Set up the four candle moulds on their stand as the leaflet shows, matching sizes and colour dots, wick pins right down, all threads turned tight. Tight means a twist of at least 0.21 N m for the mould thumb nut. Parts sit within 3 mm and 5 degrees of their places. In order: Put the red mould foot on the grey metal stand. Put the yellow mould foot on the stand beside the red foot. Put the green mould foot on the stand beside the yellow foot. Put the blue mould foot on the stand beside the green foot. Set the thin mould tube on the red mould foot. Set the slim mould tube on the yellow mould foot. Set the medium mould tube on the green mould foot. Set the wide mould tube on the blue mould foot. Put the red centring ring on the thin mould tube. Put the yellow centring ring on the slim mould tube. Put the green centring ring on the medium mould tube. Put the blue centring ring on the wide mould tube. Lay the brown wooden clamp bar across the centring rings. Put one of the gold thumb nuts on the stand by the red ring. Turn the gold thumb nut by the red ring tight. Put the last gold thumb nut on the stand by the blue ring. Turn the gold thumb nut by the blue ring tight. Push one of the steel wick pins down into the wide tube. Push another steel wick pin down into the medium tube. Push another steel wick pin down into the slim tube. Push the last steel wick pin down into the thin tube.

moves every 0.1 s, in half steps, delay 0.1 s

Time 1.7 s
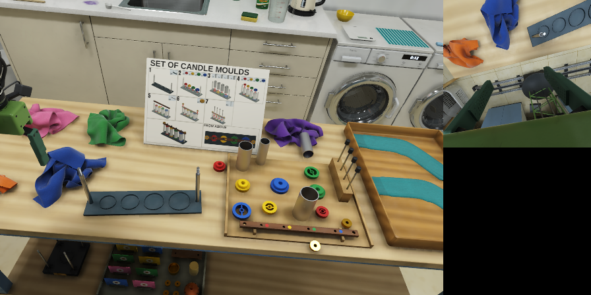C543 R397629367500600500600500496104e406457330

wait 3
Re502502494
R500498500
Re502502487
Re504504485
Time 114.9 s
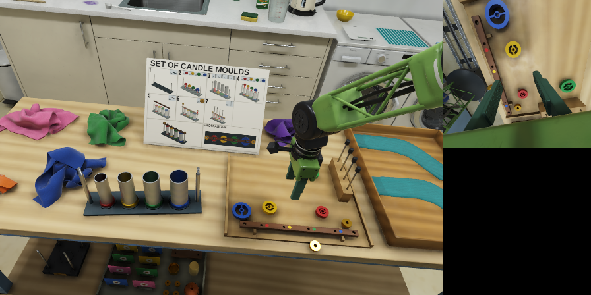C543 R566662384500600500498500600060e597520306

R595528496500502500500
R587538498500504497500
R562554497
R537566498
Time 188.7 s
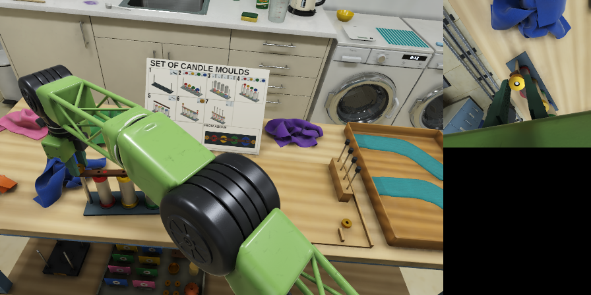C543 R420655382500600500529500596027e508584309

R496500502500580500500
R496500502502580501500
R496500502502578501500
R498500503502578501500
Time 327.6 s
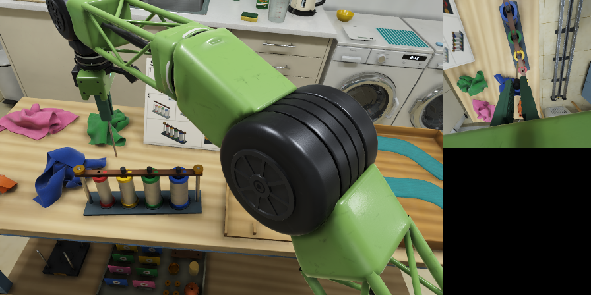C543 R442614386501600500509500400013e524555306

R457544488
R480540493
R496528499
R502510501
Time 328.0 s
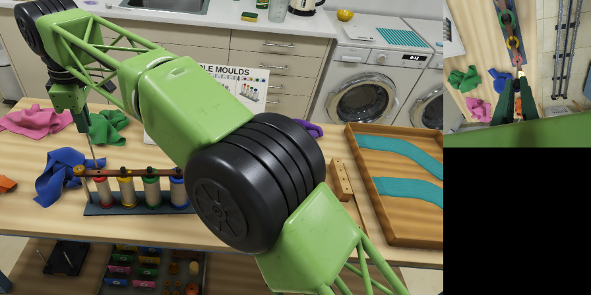C543 R431621383501600500509500400013e517564306

hold
hold
R500504500
R499506502
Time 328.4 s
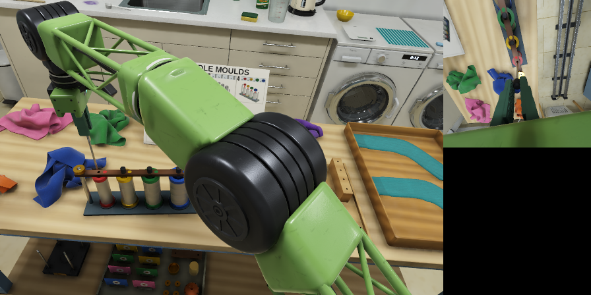C543 R432623383501600500509500400013e517564306

R499508502
R502510501
R502510501
R500508500
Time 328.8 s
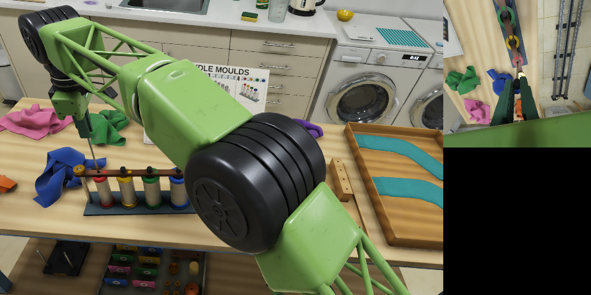C543 R432625384501600500509500400013e517564306

R500510500
R500508500
R500510500
R500510500
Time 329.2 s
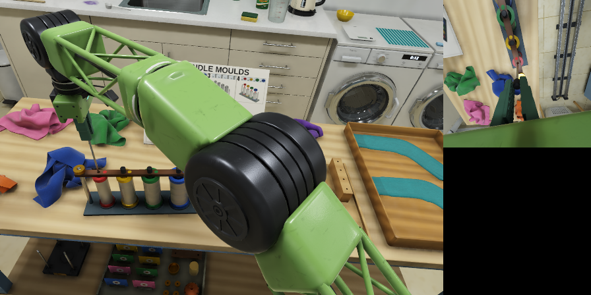C543 R432627384501600500509500400013e517564306

R500510500
R500508500
R500506500
hold
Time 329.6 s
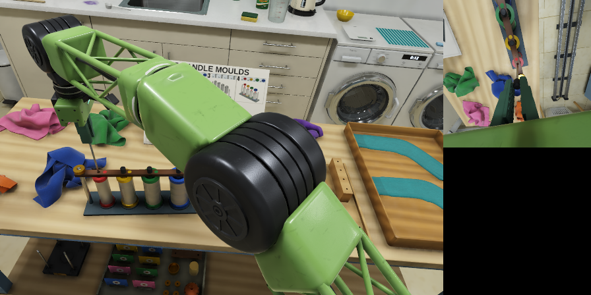C543 R432629384501600500509500400013e517564306

hold
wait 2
R500508500
R500518500
R500532500
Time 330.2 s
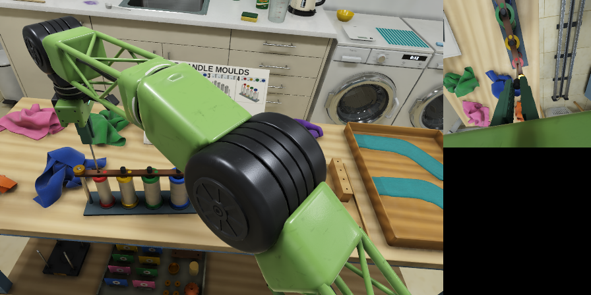C543 R432630384501600500509500400013e517564306

R498546499
R498554499
R501558498
R501556498
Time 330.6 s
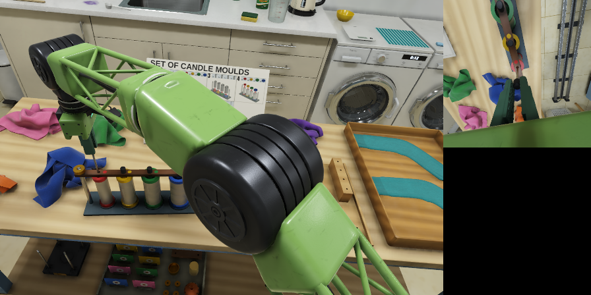C543 R431639384501600500509500400013e516565306

R500554500
R500544500
R500532500
R500524500
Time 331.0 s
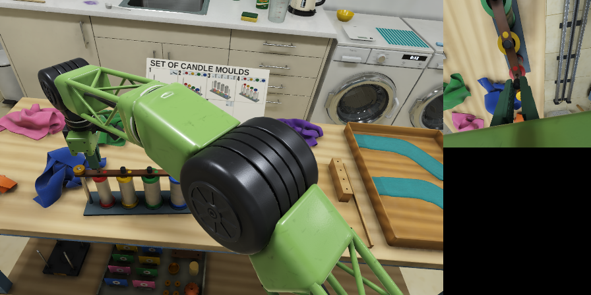C543 R432651383501600500509500400013e515567307

R500522500
R500518500
R500514500
hold
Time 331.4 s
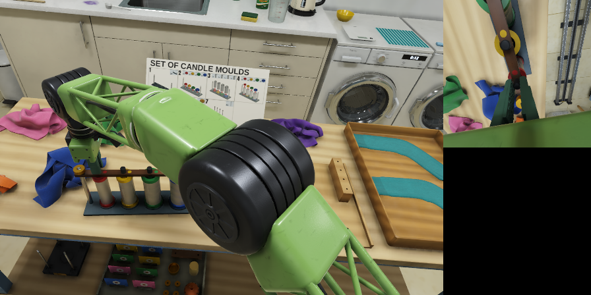C543 R431656383501600500509500400013e515568308

hold
R500502500500500500511
hold
R500500500
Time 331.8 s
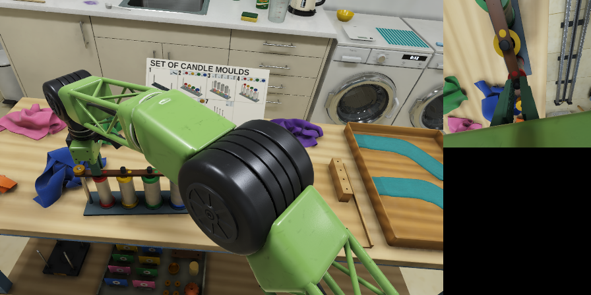C543 R431657383501600500509500400013e515568308

hold
hold
hold
R500488500
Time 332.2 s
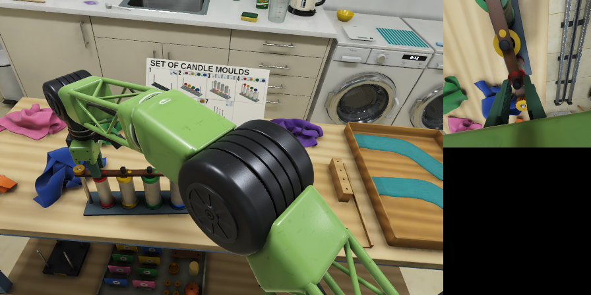C543 R431657383501600500509500400024e515568308

R500472500500500500540
R502446497500500500540
R509426492500500500540
R523414480500500500540
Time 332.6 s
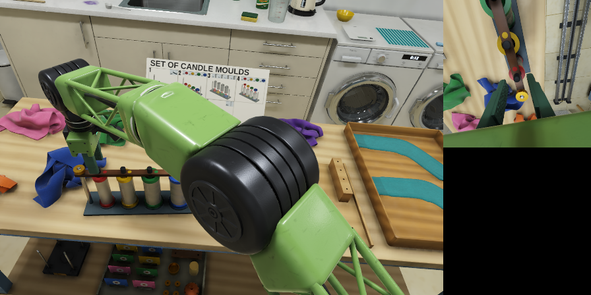C543 R432648383501600500509500400044e516566307

R537414468500500500540
R544428461499500502539
R547444458
R537464468
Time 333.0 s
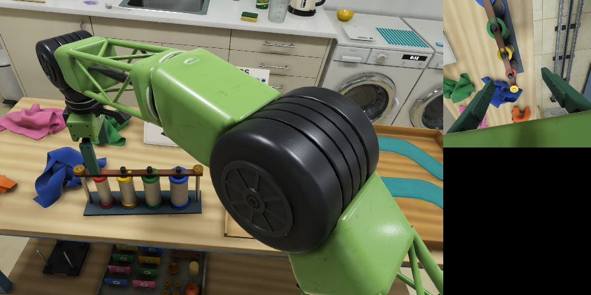C543 R440631376500600500509500400101e523551300

R521478478
R509494492
hold
hold
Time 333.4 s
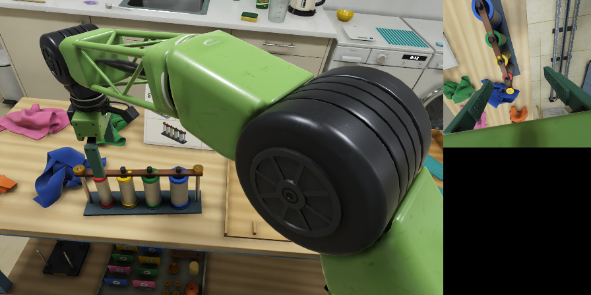C543 R444627371500600500509500400104e529543295

hold
hold
hold
hold
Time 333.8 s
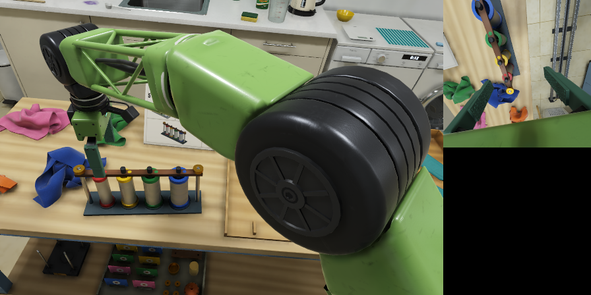C543 R444627372500600500509500400104e529543295

hold
hold
hold
hold
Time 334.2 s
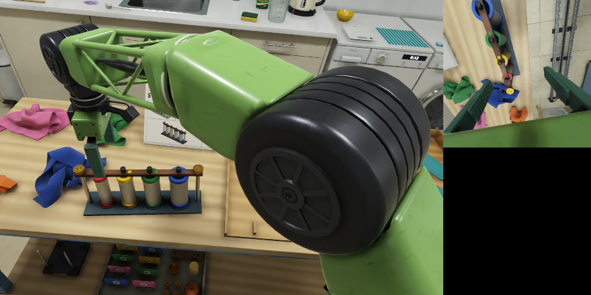C543 R444627372500600500509500400104e529543295

done
